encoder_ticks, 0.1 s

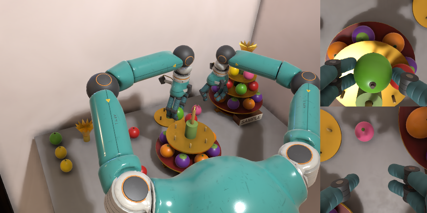R joints 118 67 -82 84 -85 81 -47, 626 -235 152, 20 0 -98, 1 -100 0, 36, tips 0 -27 146, 12 26 147, -12 26 146. L joints 133 37 -81 82 -71 92 27, 497 -34 208, 0 -1 -100, 68 -73 1, 42, tips 0 30 145, 12 -29 147, -12 -29 146. Torso joints 387. Base. Camera -392 331 967, 75 -25 -61, -27 -96 6
3391,2809,1111,3007,1077,2973,1517,36,0,-27,146,12,26,147,-12,26,146,3556,2467,1131,2985,1243,3090,2359,42,0,30,145,12,-29,147,-12,-29,146,387,0,0,2048

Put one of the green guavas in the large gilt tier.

3391,2809,1111,3007,1077,2973,1517,36,0,-27,146,12,26,147,-12,27,147,3533,2464,1120,3002,1225,3069,2368,27,0,18,142,12,-20,145,-12,-20,144,387,0,0,2048
